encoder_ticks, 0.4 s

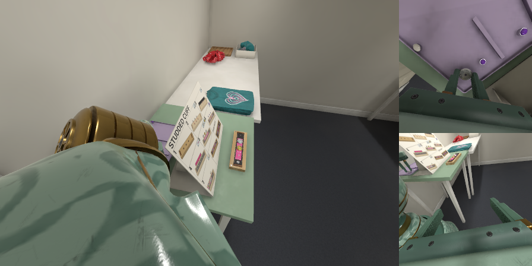R joints -39 41 11 128 -93 53 -95, 276 -215 70, 42 81 -42, 89 -45 3, 110. L joints -38 11 53 134 89 -131 -80, 110 468 27, 0 1 -100, 98 -19 0, 29. Torso joints 331. Base. Head 60 45. Camera 109 71 570, 35 62 -70, 87 -50 0
1603,2517,2169,3508,986,2648,972,110,1617,2170,2646,3575,3059,555,1143,29,331,0,0,2048,2731,2556

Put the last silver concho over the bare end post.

1603,2516,2169,3508,986,2648,972,110,1670,2316,2678,3497,3141,536,1120,24,331,0,0,2048,2731,2556
